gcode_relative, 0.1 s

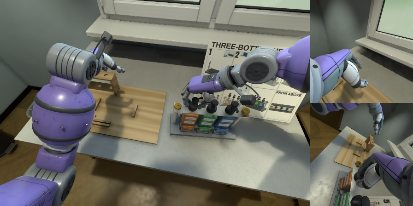R 442 -119 164, -1 0 -100, 37 93 -1, 24, tips 15 28 124, 24 67 126, 6 66 125, -10 43 56. L 539 157 242, 45 -44 -78, -71 -71 0, 26, tips 15 -19 124, 15 -76 126, 6 -44 74, -10 -41 66. Base. Head 3 54. Camera 148 4 573, 58 3 -81, 5 -100 0

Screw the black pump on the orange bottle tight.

T1 G91 G1 X-0.3 Y0.3 Z-0.1 A-0.1 B0.0 C-3.8 S9.4
T2 G91 G1 X0.0 Y0.0 Z0.0 A0.0 B0.0 C0.0 S26.1
